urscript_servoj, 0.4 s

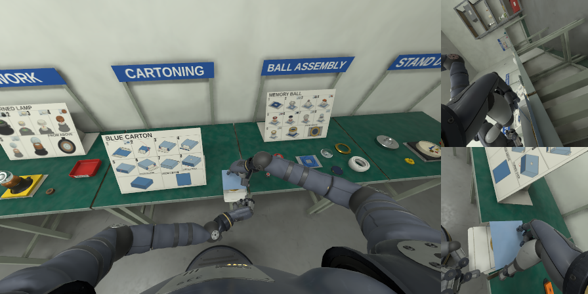R joints 35 42 -63 103 46 -55 7, 462 -129 53, -8 -10 -99, 67 73 -13, 72, tips 15 -12 123, 15 106 124, 6 43 75, -10 40 66, -21 39 60. L joints 28 14 -99 81 -92 -31 48, 376 -157 26, 90 -38 -20, 38 92 -7, 0, tips 21 -44 80, 18 -47 124, 6 -43 75, -10 -40 66, -22 -39 60. Torso joints 805. Base. Head -6 50. Camera 125 -8 712, 64 -7 -77, -10 -99 0
servoj([0.6065, 0.7372, -1.1017, 1.8016, 0.8052, -0.9662, 0.1156]) # right
rq_move(64) # right
set_thumb([0.015, -0.012, 0.123]) # right
set_index([0.015, 0.106, 0.124]) # right
set_middle([0.006, 0.043, 0.075]) # right
set_ring([-0.010, 0.040, 0.066]) # right
set_little([-0.021, 0.039, 0.060]) # right
servoj([0.4852, 0.2497, -1.7240, 1.4161, -1.6106, -0.5473, 0.8333]) # left
rq_move(255) # left
set_thumb([0.021, -0.044, 0.080]) # left
set_index([0.018, -0.047, 0.124]) # left
set_middle([0.006, -0.043, 0.075]) # left
set_ring([-0.010, -0.040, 0.066]) # left
set_little([-0.022, -0.039, 0.060]) # left
set_torso([0.805])
set_base([0.000, 0.000, 0.0000])
set_head([-0.1035, 0.8732])

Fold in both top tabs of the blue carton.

servoj([0.6092, 0.7316, -1.1064, 1.7925, 0.8053, -0.9763, 0.1149]) # right
rq_move(66) # right
set_index([0.016, 0.106, 0.124]) # right
set_middle([0.006, 0.043, 0.074]) # right
servoj([0.5200, 0.1884, -1.7378, 1.3373, -1.6064, -0.5455, 0.8794]) # left
set_thumb([0.021, -0.045, 0.080]) # left
set_index([0.017, -0.048, 0.125]) # left
set_ring([-0.010, -0.040, 0.067]) # left
set_base([0.000, 0.000, 0.0002])
